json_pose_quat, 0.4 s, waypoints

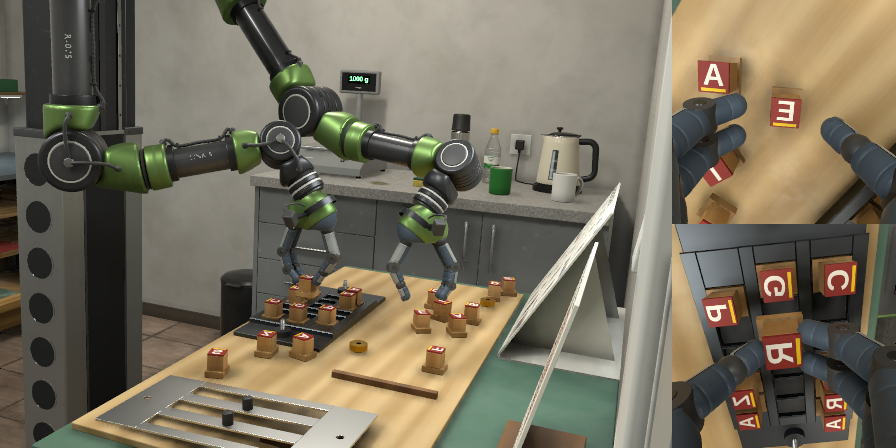R 424 -43 100, -3 0 -100, -100 0 3, 19, tips 0 -19 145, 12 17 146, -12 17 147. L 617 30 82, 14 -16 -98, -84 -54 -3, 49, tips 0 33 145, 12 -32 147, -12 -33 147. Base. Camera 937 -1173 442, -37 91 -19, 92 39 5
{"right": {"position": [0.424, -0.043, 0.100], "rotation": [0.010, 0.707, -0.707, -0.012], "gripper": 0.019, "thumb": [0.000, -0.019, 0.145], "index": [0.012, 0.017, 0.146], "middle": [-0.012, 0.017, 0.147]}, "left": {"position": [0.617, 0.030, 0.082], "rotation": [0.035, 0.872, -0.478, 0.098], "gripper": 0.049, "thumb": [0.000, 0.033, 0.145], "index": [0.012, -0.032, 0.147], "middle": [-0.012, -0.033, 0.147]}, "base": [0.000, 0.000, 0.000]}

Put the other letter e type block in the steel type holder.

{"right": {"position": [0.425, -0.044, 0.079], "rotation": [0.014, 0.710, -0.703, -0.033], "gripper": 0.004, "thumb": [0.000, -0.008, 0.140], "index": [0.012, 0.007, 0.143], "middle": [-0.012, 0.006, 0.143]}, "left": {"position": [0.618, 0.029, 0.062], "gripper": 0.038, "thumb": [0.000, 0.028, 0.145], "index": [0.012, -0.027, 0.147], "middle": [-0.012, -0.027, 0.147]}}
